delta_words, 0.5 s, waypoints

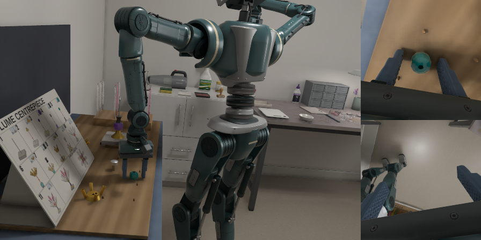R 416 46 1849, 0 100 0, 74 0 67, 110. L -106 518 969, 0 100 0, -96 0 -29, 55. Base. Camera 548, 3 30 95, 99 -11 0

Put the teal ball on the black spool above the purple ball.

R right 0 L right 0 close 51 B500500500
